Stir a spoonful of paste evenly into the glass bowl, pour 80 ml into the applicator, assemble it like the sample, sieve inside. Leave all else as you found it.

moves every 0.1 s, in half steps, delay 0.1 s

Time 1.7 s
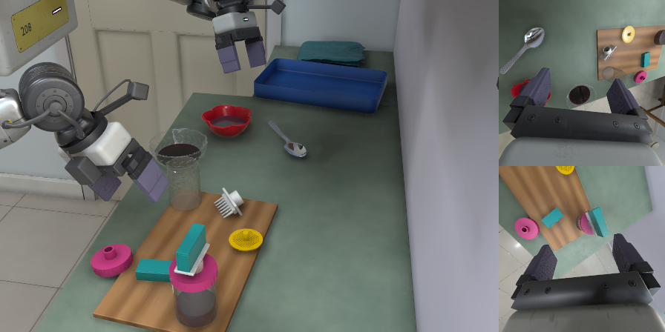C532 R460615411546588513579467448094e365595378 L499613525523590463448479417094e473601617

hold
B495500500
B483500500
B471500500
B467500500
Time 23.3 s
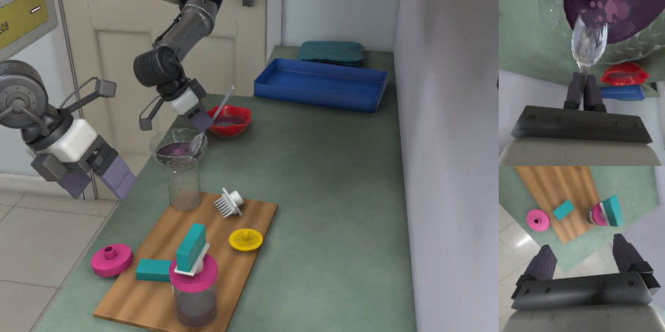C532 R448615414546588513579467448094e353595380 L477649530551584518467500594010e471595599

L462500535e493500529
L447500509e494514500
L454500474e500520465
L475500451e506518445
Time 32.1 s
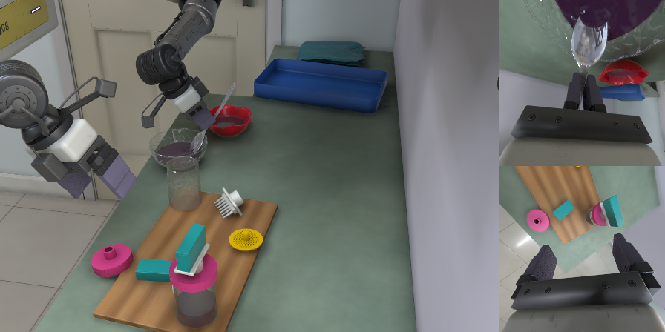C532 R448615414546588513579467448094e353596380 L476649533551584518467500594010e471595602

L447500509e496510499
L454500474e503514463
L475500451e506516445
L509500448e509506450
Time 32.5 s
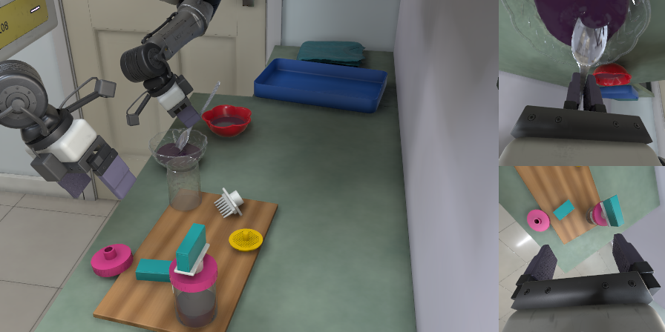C532 R448615414546588513579467448094e353595380 L467649533551584518467500594010e469596603

L536500463e509494471
L552500495e507482504
L549500523
L524500547
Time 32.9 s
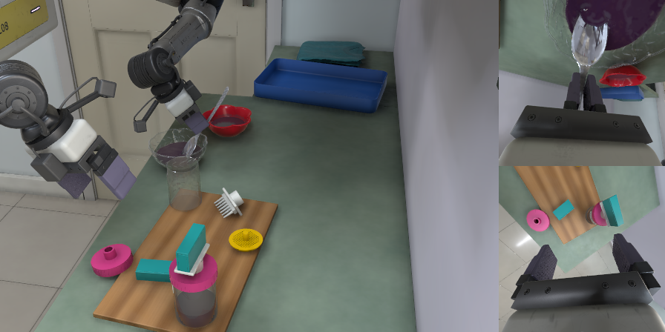C532 R448615413546588513579467448094e353595380 L475649528551584518467500594010e471596597

L492498554
L462500537
L447500509
L454500474e502516465
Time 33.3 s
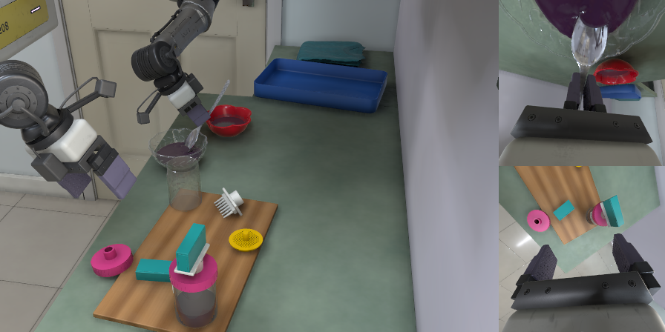C532 R448615414546588513579467448094e353596380 L472649537551584518467500594010e469595606

L475500451e508512444
L511500449
L537500461
L550498494
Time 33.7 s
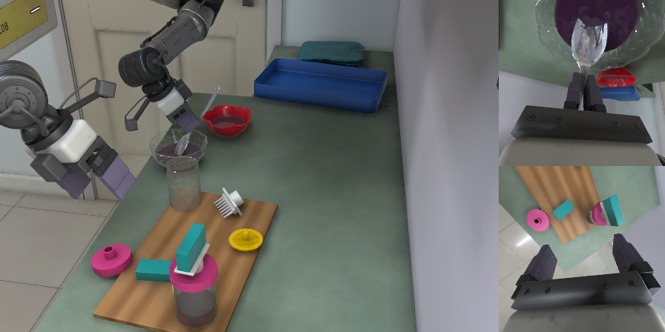C532 R448615413545588513579467448094e353596380 L469649528551584518467500594010e470598597

L547500524
L523500549
L495500553e493488552
L462500535e493498529
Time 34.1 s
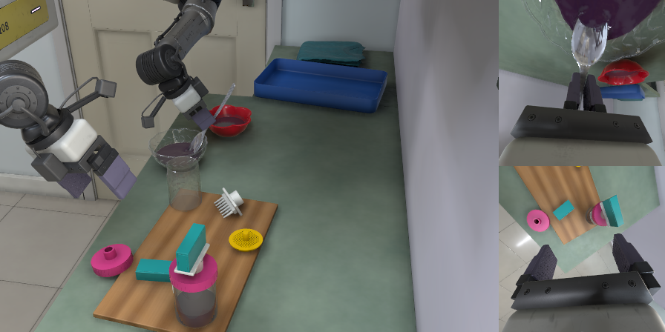C532 R448615414546588513579467448094e353596380 L476649533551584518467500594010e470595602

L448500507e496510499
L453500476e502520467
L474500453e505518447
L509500448e509506450
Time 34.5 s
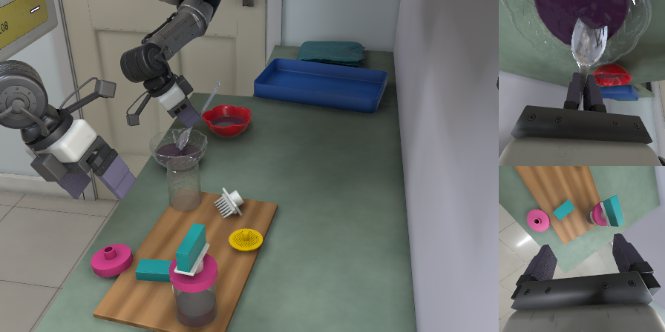C532 R448615414545588513579467448094e353595380 L467649533551584518467500594010e469597603

L537500461
L552500493
L549498525
L523498549
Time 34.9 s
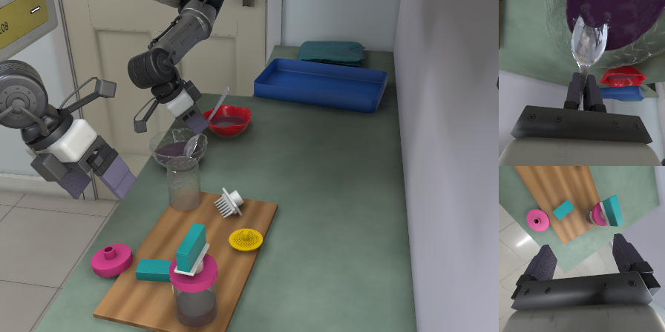C532 R448615413546588513579467448094e353596380 L475649528551584518467500594010e471597597

L492500554
L462502535e493500529
L447500509e496510499
L456498474e502516465
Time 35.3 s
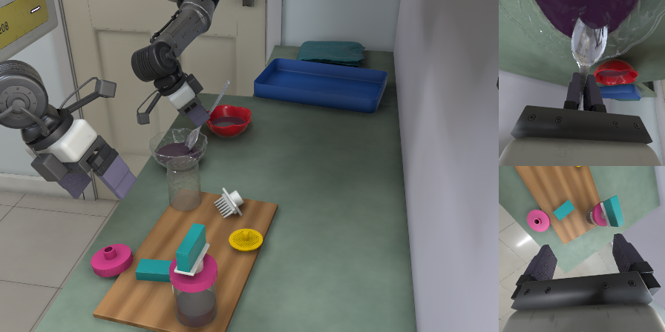C532 R448615414546588513579467448094e353596380 L472649536551584518467500594010e469595606

L474500453e505516447
L509500448e509506450
L537500461e509494469
L552500493
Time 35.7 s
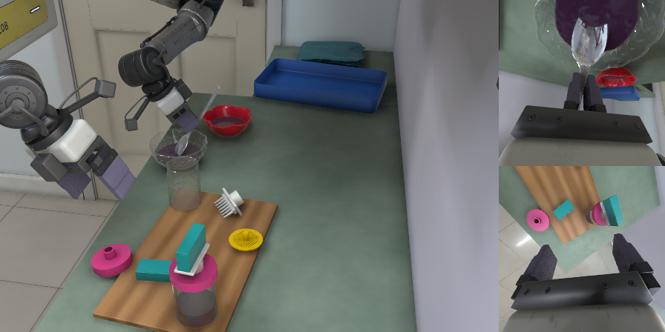C532 R448615413545588513579467448094e353595380 L469649528551584518467500594010e470598597

L548498521
L530500524
L512500510
hold
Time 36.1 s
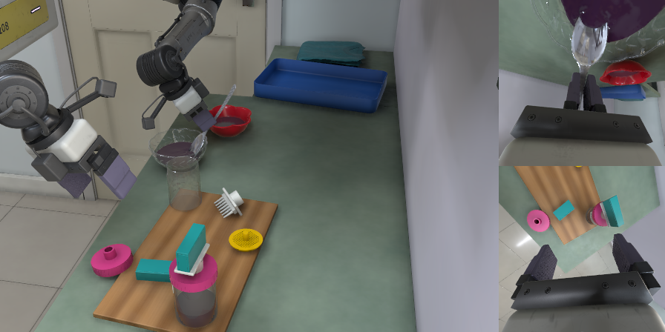C532 R448615414546588513579467448094e353596380 L477649530551584518467500594010e471595600

hold
L499500502
hold
hold
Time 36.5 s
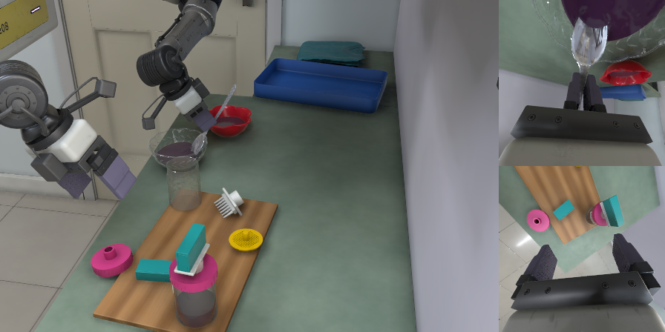C532 R448615414546588513579467448094e353596380 L477649530551584518467500594010e471595600

hold
hold
hold
L500482500
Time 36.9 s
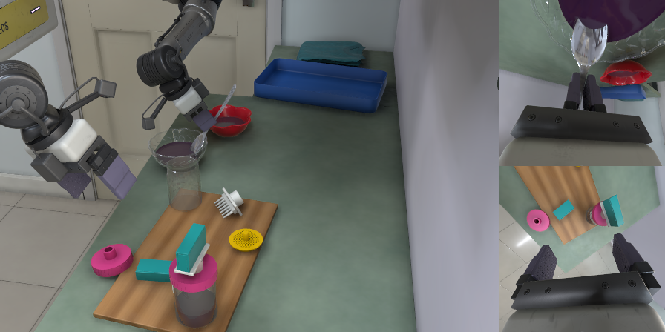C532 R448615414546588513579467448094e353596380 L477649530551584518467500594010e471595600

L500462500
L502448501
L502444501499498502500e511466503
L501442502498490506500e515454498
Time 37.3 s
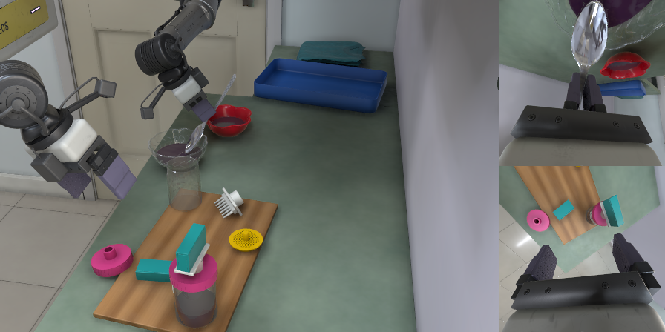C532 R448615414546588513579467448094e353596380 L477641530551584518467500594010e471593601

L503444503495480511500e517442499
L514456510490466520500e513440506
L524470518486452527500e505460526
L538486528481446530500e492490539
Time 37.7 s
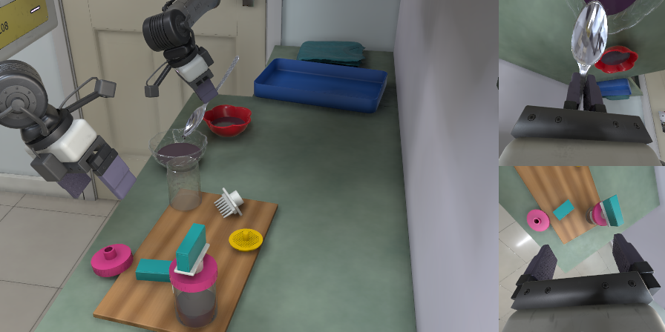C532 R448615414546588513579467448094e353595380 L479631531538590521450501587010e474582601

L549502531477448527500e485508550
L562518537476448524500
L570528540475448522500
L575540543471448519500
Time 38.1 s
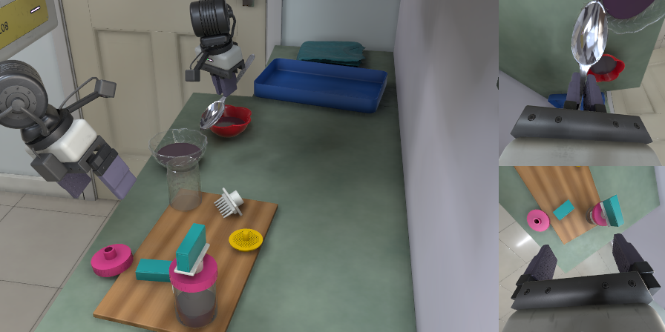C532 R448615414546588513579467448094e353595380 L490632538512598516421500562010e472582610

L579548542470448516500e471542541
L579558542469448514500
L578564540468448509500
L575568537467448505500
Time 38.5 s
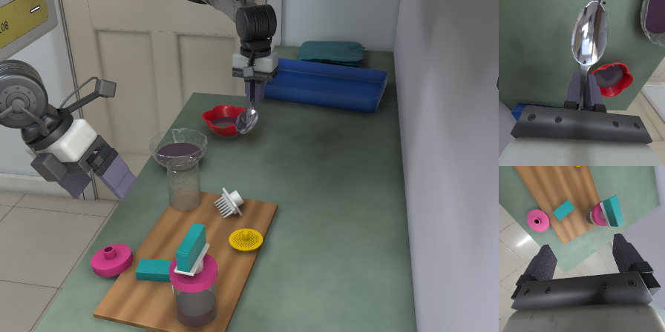C532 R448615414546588513579467448094e353595380 L506643547498600496404499529010e467589619

L569570533466448502500
L561572527466448500500
L550574521468448497500
L534570512469452493500
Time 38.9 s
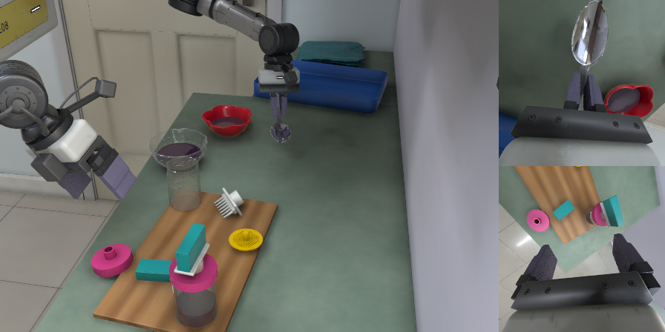C532 R448615414546588513579467448094e353595380 L520657553502596472400499491010e461598622

L521566506473458492500
L508554500485474495500e483528501
L503542497494490498518
L502520494
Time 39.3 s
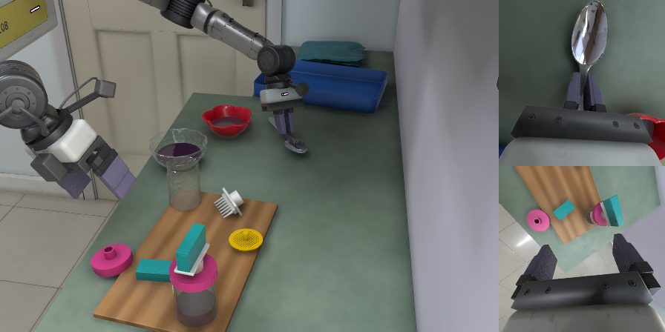C532 R448615414545588513579467448094e353595380 L523669555514590460406499467010e456607624

L501508498
hold
hold
hold
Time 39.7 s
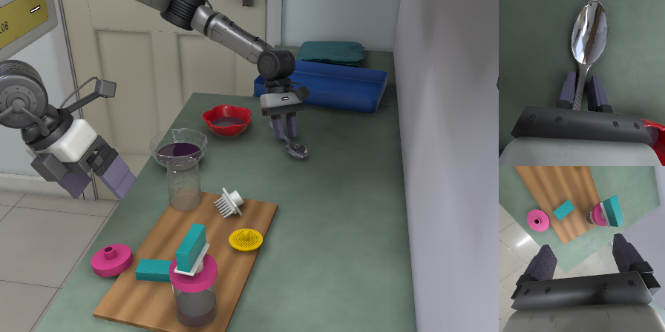C532 R448615414546588513579467448094e353595380 L524671555514590459406500467028e456608623

hold
hold
R531494486487496480460 L499480502
R563486471474490461460 L496462505500504500500
